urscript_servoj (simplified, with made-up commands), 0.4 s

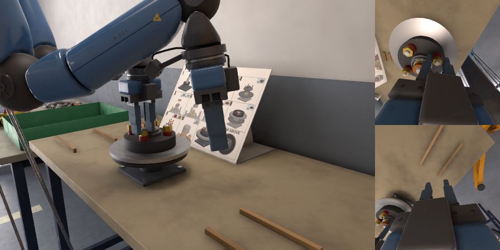R joints 25 8 112 1 -110 -1, 457 -391 187, 15 -6 -99, -41 -91 -1, 31. L joints -46 15 93 0 -108 -20, 388 -106 141, 0 0 -100, -91 -40 0, 31. Torso joints 837. Base. Camera 246 -814 341, 33 90 -26, 94 -35 -2
right: servoj([0.4404, 0.1311, 1.9461, 0.0096, -1.9176, -0.0160])
right: rq_move(170)
left: servoj([-0.8094, 0.2677, 1.6178, -0.0048, -1.8850, -0.3467])
left: rq_move(171)
set_torso([0.837])
set_base([0.000, 0.000, 0.0000])

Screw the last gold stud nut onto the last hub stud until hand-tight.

left: servoj([-0.8075, 0.2661, 1.6206, -0.0013, -1.8823, 0.5130])
set_base([0.000, 0.000, -0.0003])
